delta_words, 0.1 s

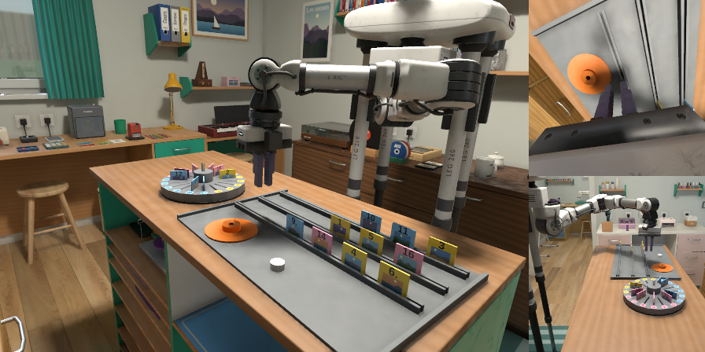R 3 224 709, -1 100 -1, 86 1 50, 14. Base. Camera 336, 1 29 96, 100 -2 0

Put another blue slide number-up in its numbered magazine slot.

R right 39 down 5 near 43 ccw 5 B500500500
